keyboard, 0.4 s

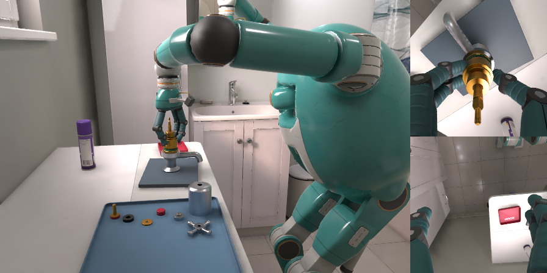R 81 45 1286, 0 100 0, 9 0 -100, 126, tips 0 -75 146, 12 74 147, -12 74 147. L -102 264 900, 0 100 0, -58 0 -82, 32, tips 0 25 145, 12 -23 146, -12 -24 146. Base. Camera 374, 0 28 96, 100 0 0

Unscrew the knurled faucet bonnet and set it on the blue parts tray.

L> r3 w1 q36 x14
